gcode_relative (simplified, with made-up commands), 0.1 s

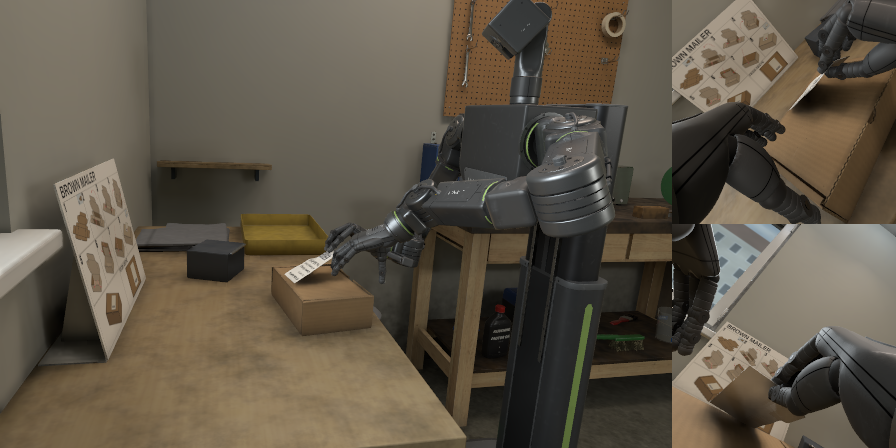R 475 -2 931, 88 21 -42, 44 -3 90, 0, tips 13 33 104, 17 42 105, 4 43 104, -10 41 102, -23 40 92. L 441 114 915, 12 -13 -98, -93 32 -16, 81, tips 13 7 104, 18 -86 105, 3 -87 105, -11 -87 102, -23 -85 87. Base. Camera 700 1028 1221, -21 -95 -21, -98 21 5

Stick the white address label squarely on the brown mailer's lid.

T1 G91 G1 X-3.7 Y-1.4 Z-9.7
